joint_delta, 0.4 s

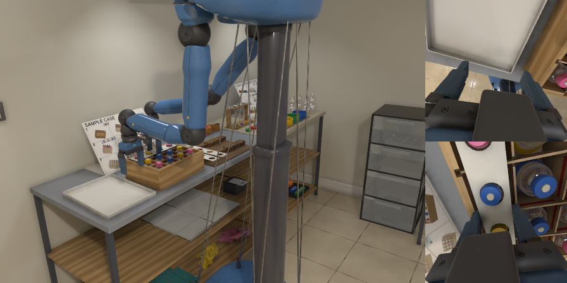R joints -24 31 52 0 -81 114, 568 3 118, 3 0 -100, -100 -1 -3, 56. L joints 10 -3 104 0 -101 -5, 416 274 150, 1 0 -100, 8 -100 0, 94. Torso joints 845. Base. Camera -754 1197 740, 58 -75 -32, -79 -61 -3

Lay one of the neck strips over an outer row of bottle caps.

R500502495500504500515 L500501499500500500500 B500500500
